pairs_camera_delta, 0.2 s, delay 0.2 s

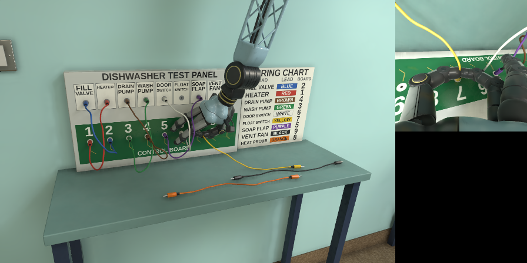R 9 17 983, -45 66 60, -84 -9 -53, 0, tips 0 -11 157, 30 97 175, 0 6 158, -30 95 176. Camera 450, 3 -94 -34

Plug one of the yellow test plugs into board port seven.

position x=-1 y=-6 z=+8 rotation rx=+0.1 ry=-0.1 rz=+0.1 thumb thumb_x=+0 thumb_y=+6 thumb_z=-3 index index_x=+0 index_y=+6 index_z=-3 middle middle_x=+0 middle_y=-11 middle_z=-6 ring ring_x=+0 ring_y=+8 ring_z=-4
